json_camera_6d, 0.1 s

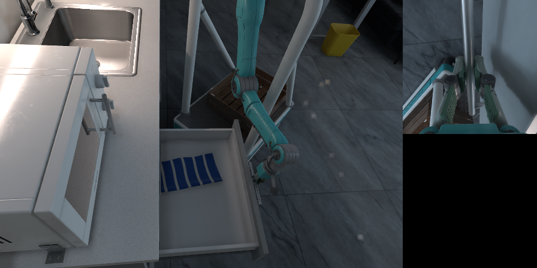R 230 209 1092, -32 58 75, -94 -11 -31, 11. Camera 1629, 11 -59 -80
{"arm": {"position": [0.230, 0.209, 1.092], "rotation": [0.096, 0.807, -0.582, -0.943, -0.113, -0.312], "gripper": 0.011}}

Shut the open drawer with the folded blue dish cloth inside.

{"arm": {"position": [0.177, 0.209, 1.084], "rotation": [0.095, 0.808, -0.581, -0.911, -0.164, -0.377], "gripper": 0.000}}
